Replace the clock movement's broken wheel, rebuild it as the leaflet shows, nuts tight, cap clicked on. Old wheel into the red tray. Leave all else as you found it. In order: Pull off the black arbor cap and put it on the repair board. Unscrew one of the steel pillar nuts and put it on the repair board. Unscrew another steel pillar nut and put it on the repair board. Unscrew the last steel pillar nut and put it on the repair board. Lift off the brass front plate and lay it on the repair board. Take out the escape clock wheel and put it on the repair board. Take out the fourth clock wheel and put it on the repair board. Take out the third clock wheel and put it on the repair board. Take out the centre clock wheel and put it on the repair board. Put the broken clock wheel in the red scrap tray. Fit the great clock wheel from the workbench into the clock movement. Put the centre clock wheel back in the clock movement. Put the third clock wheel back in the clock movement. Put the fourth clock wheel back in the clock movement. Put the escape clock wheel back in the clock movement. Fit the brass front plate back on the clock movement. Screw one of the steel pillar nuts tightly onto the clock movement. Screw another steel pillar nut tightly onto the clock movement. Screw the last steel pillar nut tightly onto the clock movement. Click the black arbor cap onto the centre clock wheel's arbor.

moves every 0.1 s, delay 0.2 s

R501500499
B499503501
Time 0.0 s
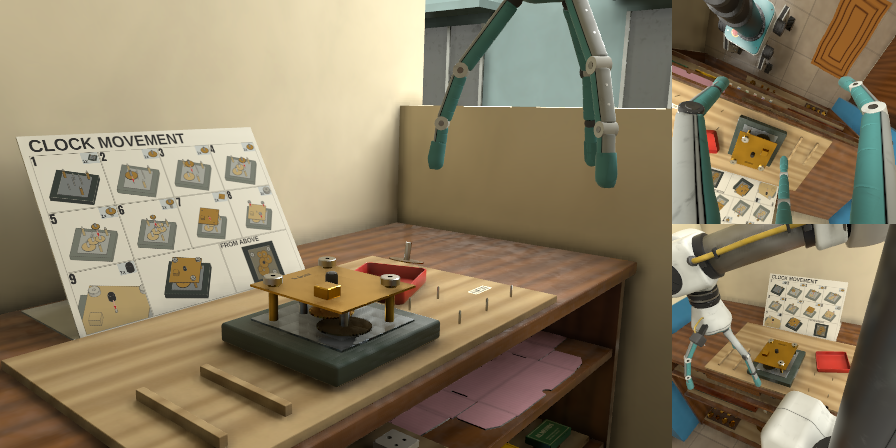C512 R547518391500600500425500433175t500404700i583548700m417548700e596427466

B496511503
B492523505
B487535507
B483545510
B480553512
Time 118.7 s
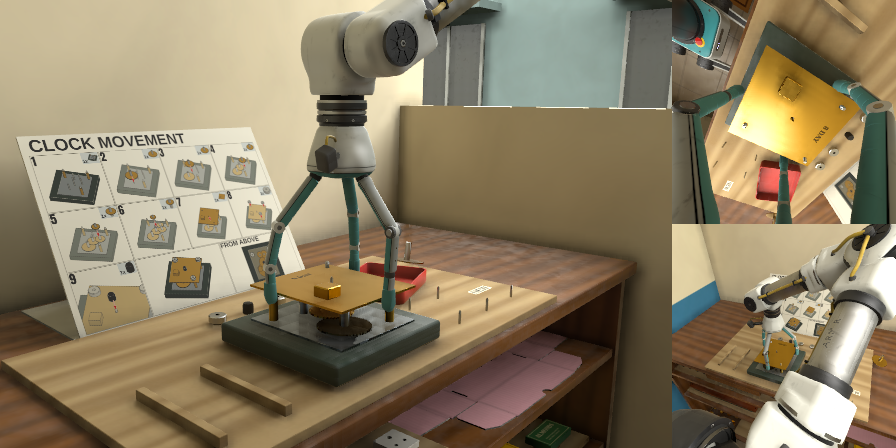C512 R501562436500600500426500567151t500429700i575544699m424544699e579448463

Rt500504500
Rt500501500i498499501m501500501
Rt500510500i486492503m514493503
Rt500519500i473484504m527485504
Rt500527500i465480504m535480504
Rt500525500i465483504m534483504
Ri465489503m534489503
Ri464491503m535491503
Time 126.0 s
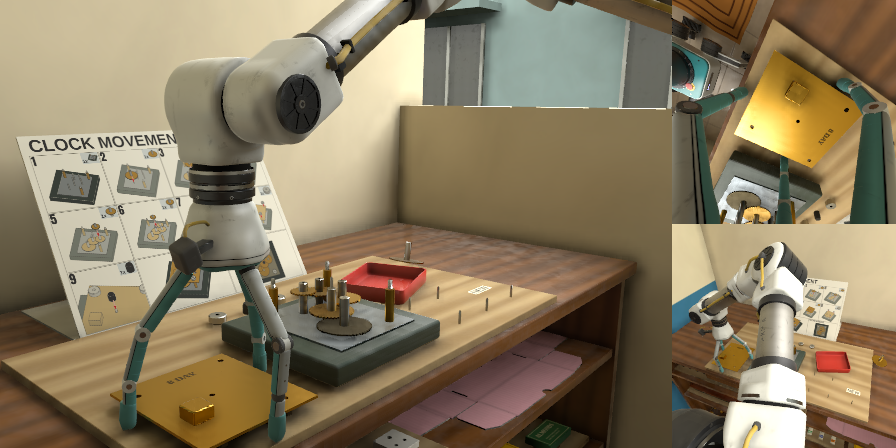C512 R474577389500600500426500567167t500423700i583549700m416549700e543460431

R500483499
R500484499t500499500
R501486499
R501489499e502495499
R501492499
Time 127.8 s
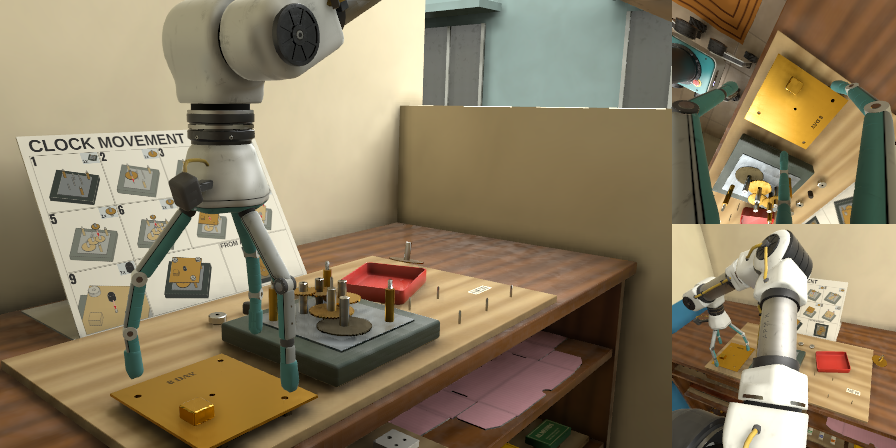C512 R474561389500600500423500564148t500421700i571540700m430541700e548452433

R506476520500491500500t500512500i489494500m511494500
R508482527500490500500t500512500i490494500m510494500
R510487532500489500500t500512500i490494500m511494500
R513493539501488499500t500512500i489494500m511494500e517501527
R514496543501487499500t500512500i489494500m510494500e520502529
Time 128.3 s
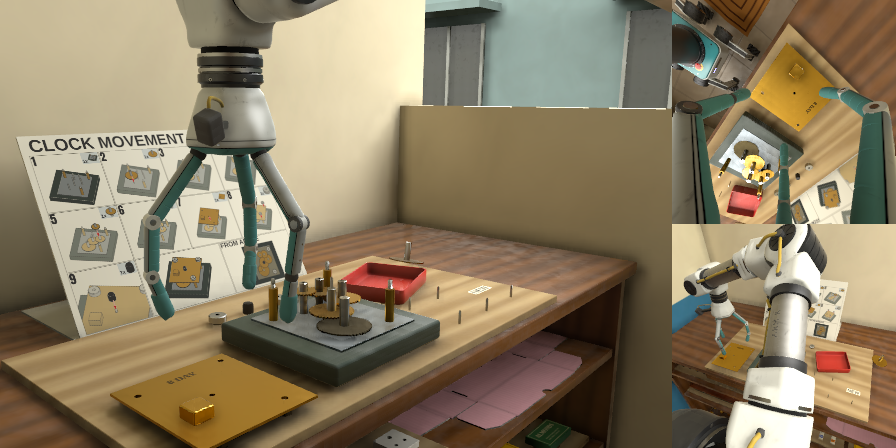C512 R476550397499600500415500553111t500441700i555531699m446531699e554449440

R514498546501487499500t500512500i489494500m510494500e521504530
R514499547500486500500t500512500i490494500m510494500e522506531
R514500548500486500500t500512500i490494500m510494500e522507530
R515500547500486500500t500512500i490494500m510494500
R515500547501486500500t500512500i490494500m510494500
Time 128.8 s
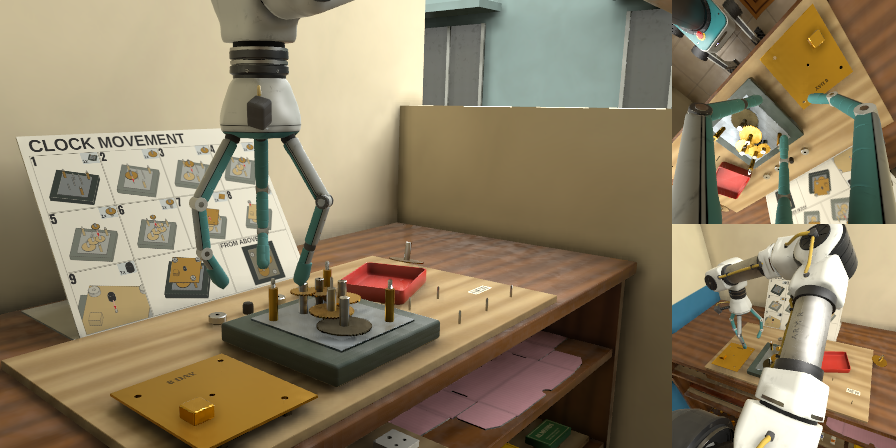C512 R481549415500600500407500536072t500460700i538522699m462522699e563450452

R514500547501487500500t500512500i490494500m510494500
R513502545500487500500t500512500i490494500m510494500
R512505542500488500500t500505500i489494500m510494500e518512522
R510511533500489499500i498499500m502499500e514510516
R508517524501490499500t500508497i491495497m509495497e507512512
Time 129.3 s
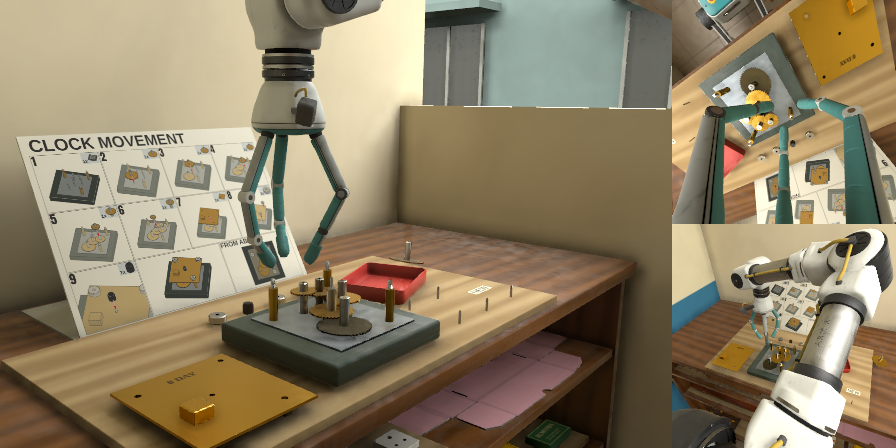C512 R487550435499600499402500518036t500479700i523513700m478513699e573454464

R504523513501491500500t500502500i498499500m502499500e500515509
R502527505501492500500t500504499i494497499m506497499e496517507
R501525501t500510497i486492495m514492495e497514505
R500519499t500501500i498499500m501499500
R500511499t500495502i504502502m496502502
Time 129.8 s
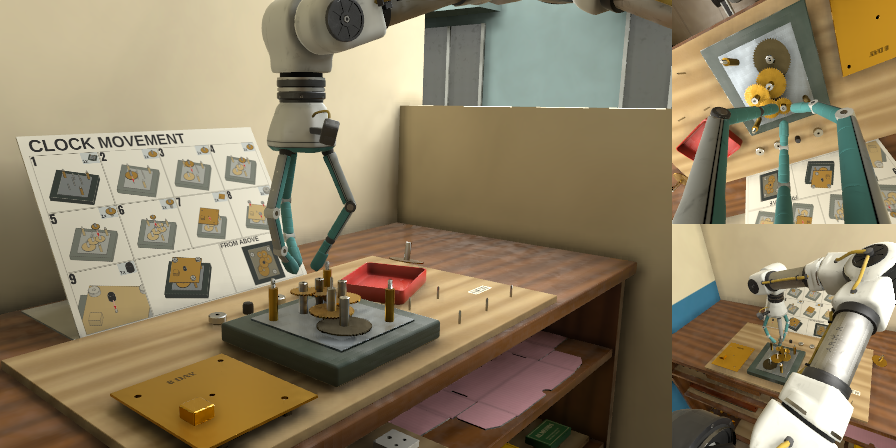C512 R489558444500600500400500505021t500484699i515509699m485509698e574459467

Rt500491503
hold
hold
hold
Rt500505500i496498500m504498500
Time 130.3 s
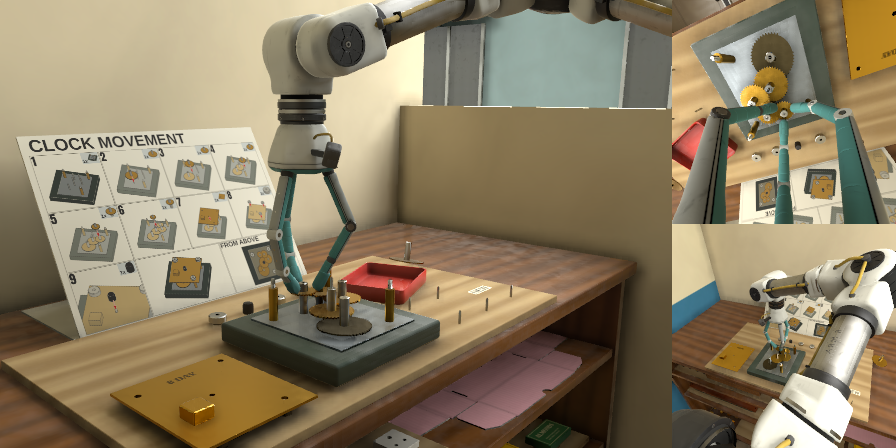C512 R489562444500600500400500504024t500482700i516509699m484509699e573460468

hold
Rt500505500i496498500m504498500
Rt500505500i496498500m504498500
Rt500505500i496498500m504498500
Rt500505500i496497500m504498500
Rt500500499i500499500m504497500
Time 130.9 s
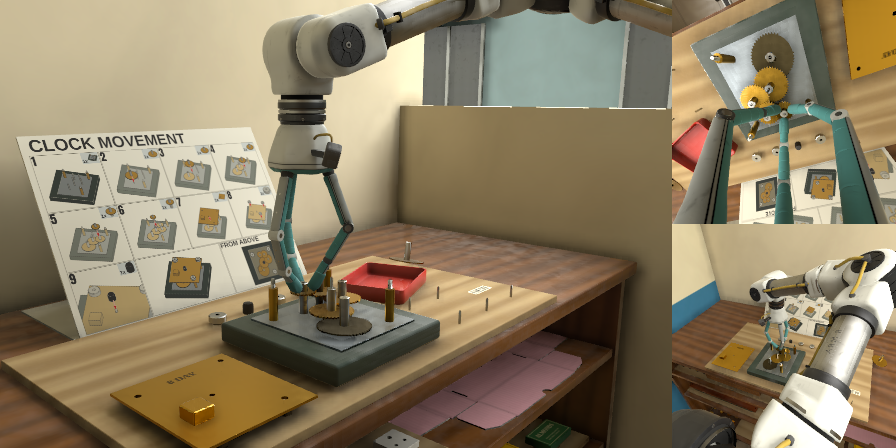C512 R489562444500600500400500504010t500489700i510506700m490506699e573460468

Rt500504498i496498498m504498498
Rt500508497i490495496m508495496
Rt500507498i491496497m506496497
R500499498t500505499i494496498m505497498
hold
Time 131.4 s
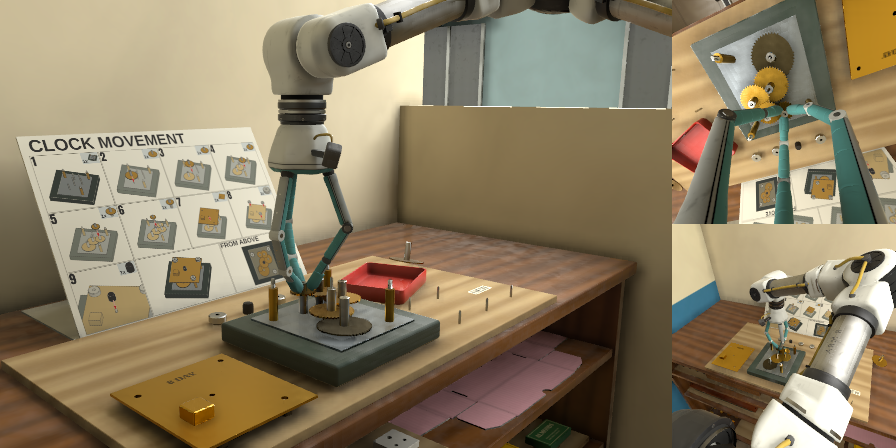C512 R489562444500600500400500504007t500491699i509506699m491505699e573460468

Rm506498498
R500498498
R500494498
R500489498
R500480499
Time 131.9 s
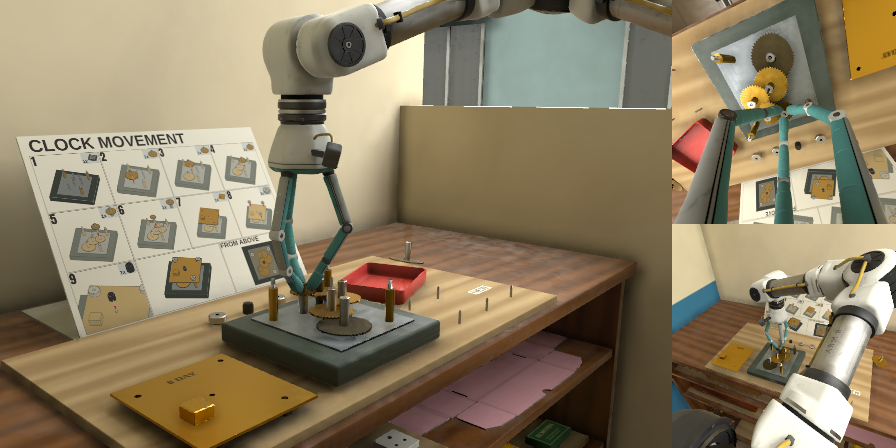C512 R489561444500600500400500504008t500490700i509506699m491505699e573460468

R500469499
R501463499e507484496
R503462500t500506498i493495497m507497498
R508469503i492494496m508497497
R515476509t500505498i494495497m506498498
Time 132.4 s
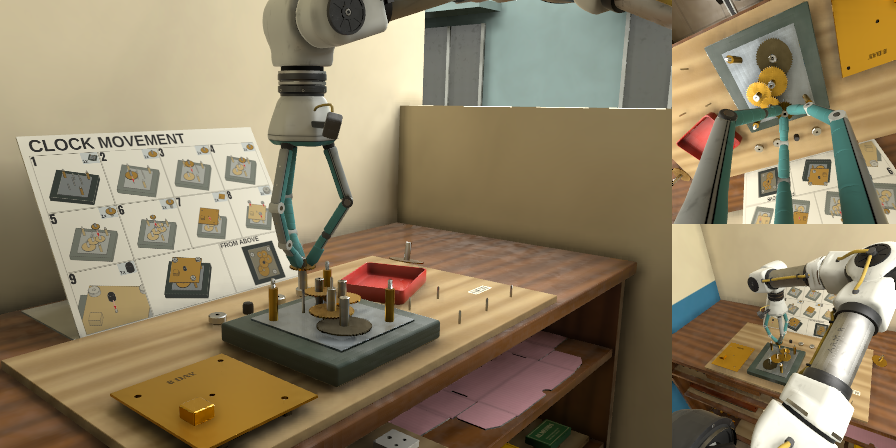C512 R489550444500600500400500504008t500490699i510506700m492505699e576455467

R526484516
R538490524i494496498e540496519
R547494530t500504499e548498522
R552498534e553501523
R551499533e553503521
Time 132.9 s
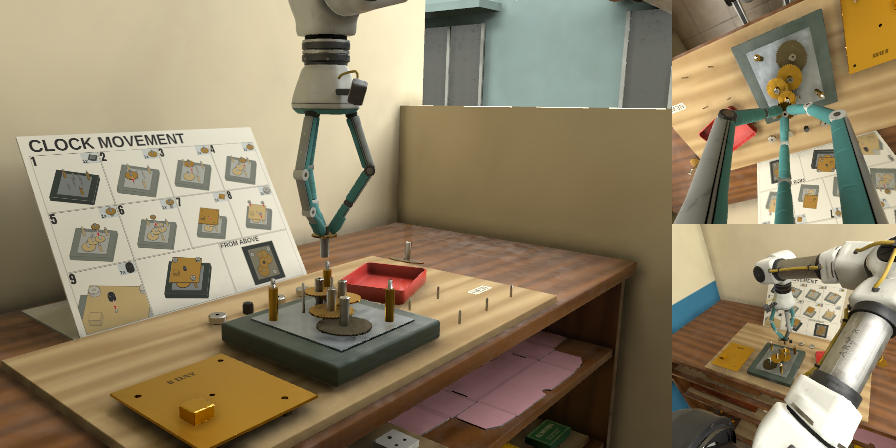C512 R500544451500600500400500504008t500491699i510506699m492506699e588452472

R548501530e548506518
R541502525e542506514
R535506521e535509512
R528511517e528510510
R523516514e521512509
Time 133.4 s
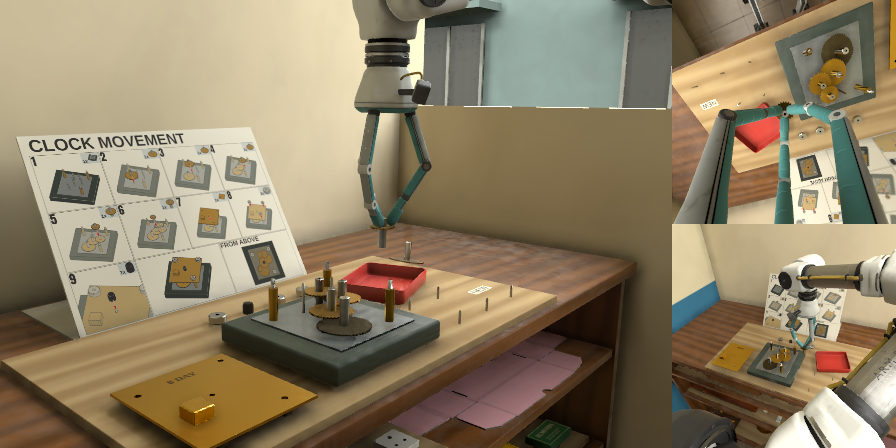C512 R519545464499600500400499504008t500491699i510506699m492506699e608454479

R518522511e516512508
R514527508
R510531504
R506533501i493496498m505496498
R502530500
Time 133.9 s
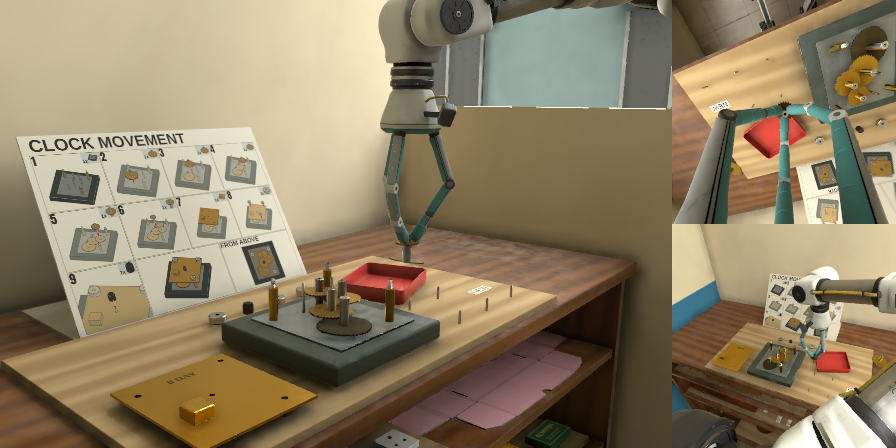C512 R526554469500600500400500504008t500491699i510506699m492506699e615458482

R501523499
R500515499
hold
hold
hold
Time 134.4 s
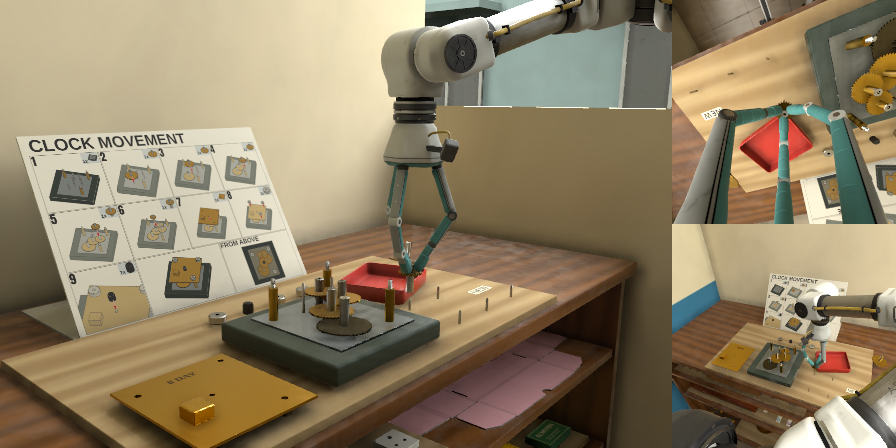C512 R527563469500600500400500504008t500490699i510506700m491505699e613463484

hold
R500500498
R500501498
R501503498
R501505499
R501506499
R500506499i493496497m506498498e499503501
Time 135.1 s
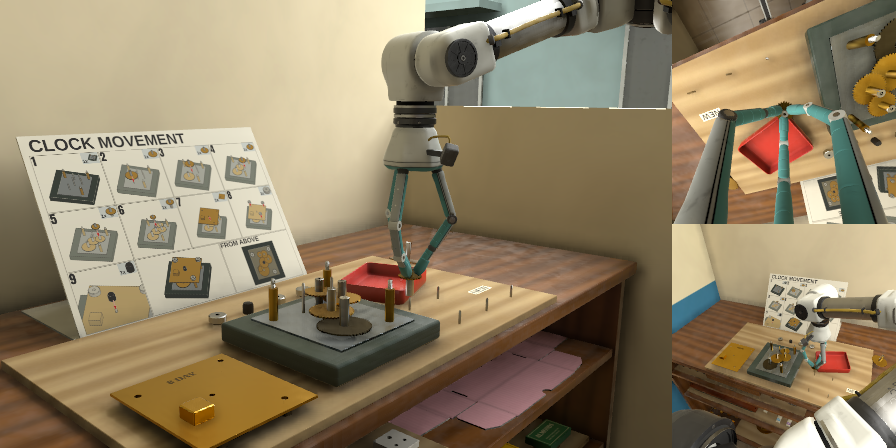C512 R527564469500600500400500504008t500490699i510506700m491505699e613463484

R500506499e498501500
R500506499
R500506499
R500505499
R500505499
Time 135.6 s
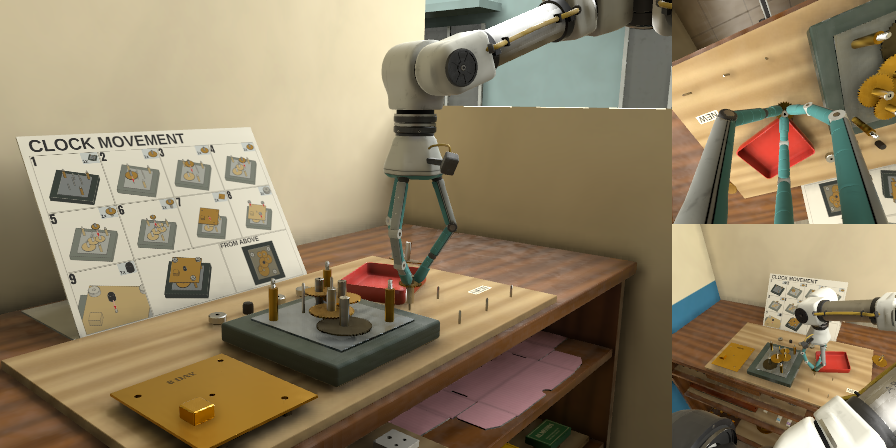C512 R527567469500600500400500504008t500490699i509506700m492505699e613464484

R500505499
R500505498
R500504498
hold
hold
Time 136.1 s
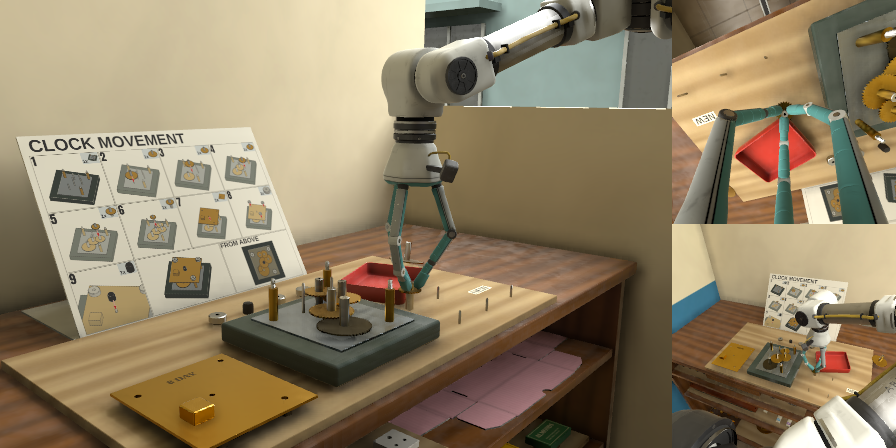C512 R527569469500600500400500504008t500490699i509506699m491505699e612465484

hold
R500500499500499500500t500502499i497498499m503499499
R500500499500498500500t500499500i500500501m501500500
R500500499500497500500i501500500m499500500
R500499499500496500500t500498500i501501500m498501500
Rt500498500i502501500m498501500
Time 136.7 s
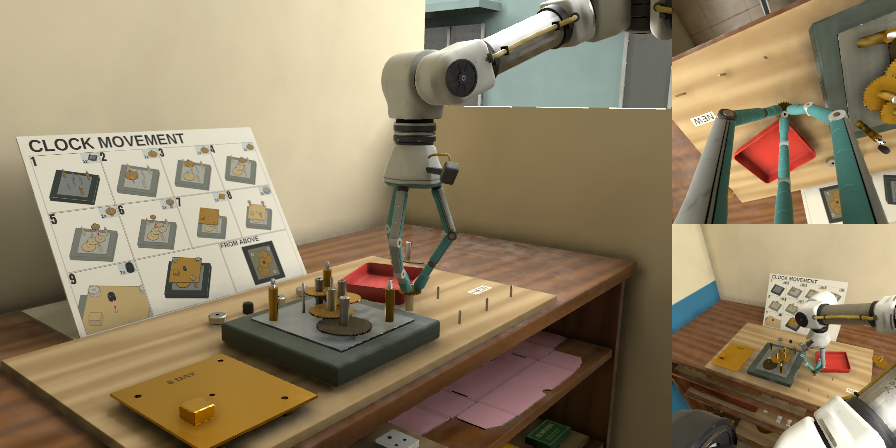C512 R527570469500600500400500502010t500489699i510506700m491506700e612465485

R500497499t500497500i503502500m498502500
R500492498t500494500i507504500m495503500
R500485498
R500475498500497500500t500496500i503501500
R499468498500495500500
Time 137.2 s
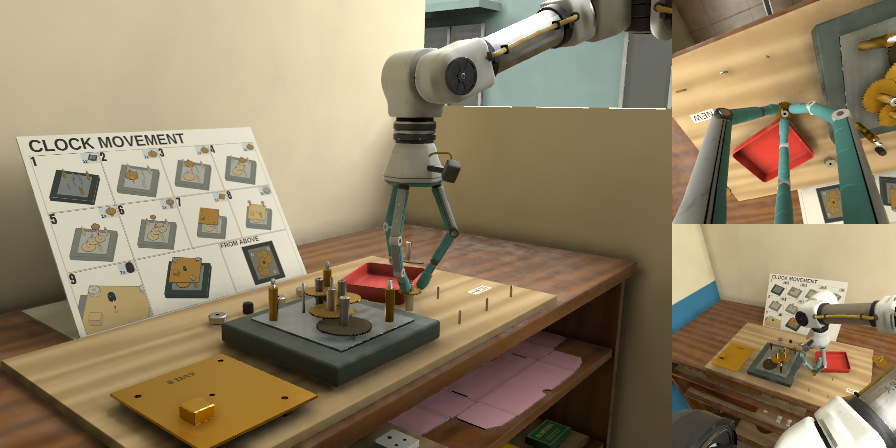C512 R527568469500600500400500499022t500483699i516510700m486509699e613465484

R496464497500493500500i499499500e503486495
R493465494500492500500e498486494
R488470490500491500500e491486493
R483475488501492500500
R477480485500492500500
